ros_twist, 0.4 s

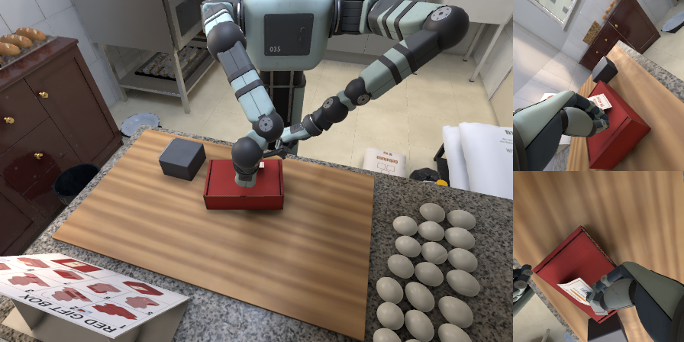R 463 -112 904, -89 -3 -46, 46 -12 -88, 0, tips 12 33 105, 19 40 105, 3 43 104, -11 38 102. L 387 -9 892, 7 -17 -98, 1 99 -17, 0, tips 12 -37 104, 18 -45 105, 3 -41 105, -10 -42 102. Base. Camera 1022 -69 1514, -67 -3 -75, -2 100 -2

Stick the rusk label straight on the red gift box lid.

right_twist: {linear: {x: 0.024, y: 0.000, z: -0.057}, angular: {x: -0.05, y: -0.01, z: -0.01}}
right_gripper: {position: 0.001}
right_thumb: {thumb_x: 0.004, thumb_y: 0.000, thumb_z: 0.000}
right_index: {index_x: -0.001, index_y: 0.004, index_z: 0.002}
right_middle: {middle_x: 0.000, middle_y: 0.000, middle_z: 0.000}
right_ring: {ring_x: 0.000, ring_y: 0.000, ring_z: 0.000}
left_twist: {linear: {x: 0.000, y: 0.000, z: 0.000}, angular: {x: 0.00, y: 0.00, z: 0.00}}
left_gripper: {position: 0.000}
left_thumb: {thumb_x: 0.000, thumb_y: 0.000, thumb_z: 0.000}
left_index: {index_x: 0.000, index_y: 0.000, index_z: 0.000}
left_middle: {middle_x: 0.000, middle_y: 0.000, middle_z: 0.000}
left_ring: {ring_x: 0.000, ring_y: 0.000, ring_z: 0.000}
cmd_vel: {linear: {x: 0.000, y: 0.000}, angular: {z: 0.000}}
